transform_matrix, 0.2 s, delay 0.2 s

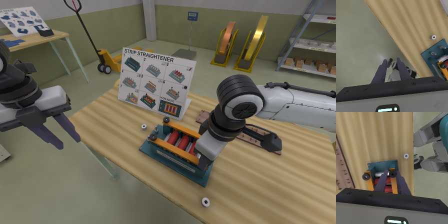R 332 -94 118, 0 0 -100, -77 64 1, 30. L 329 329 178, 0 0 -100, 61 -80 0, 35. Base. Camera 149 8 517, 70 7 -71, 10 -100 0
right matrix: -0.638 -0.770 -0.003 0.332 -0.770 0.638 0.005 -0.094 -0.002 0.006 -1.000 0.118; gripper: 0.030
left matrix: 0.796 0.606 0.000 0.329 0.606 -0.796 0.000 0.329 0.000 -0.001 -1.000 0.178; gripper: 0.035
base: 0.000 0.000 0.000

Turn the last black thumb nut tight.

right matrix: -0.632 -0.775 0.001 0.329 -0.775 0.632 0.002 -0.085 -0.002 0.000 -1.000 0.118
left matrix: 0.796 0.605 -0.001 0.330 0.605 -0.796 0.001 0.329 -0.001 -0.001 -1.000 0.177
